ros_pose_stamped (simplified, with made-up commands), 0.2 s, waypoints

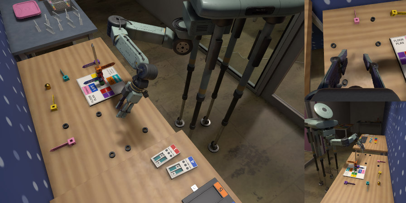R 579 338 163, 55 15 -82, 26 -96 0, 45. Base. Camera 485 966 944, -6 -65 -76, -100 9 0
pose: {position: {x: 0.5788, y: 0.3379, z: 0.1628}, orientation: {x: -0.945, y: -0.127, z: -0.297, w: 0.038}}
gripper: {position: 0.0453}
base: {forward: 0.0000, left: 0.0000, turn_left: 0.000}

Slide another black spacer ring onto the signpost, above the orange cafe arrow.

pose: {position: {x: 0.5696, y: 0.3841, z: 0.1255}, orientation: {x: -0.940, y: -0.159, z: -0.297, w: 0.049}}
base: {forward: 0.0000, left: 0.0001, turn_left: 0.000}
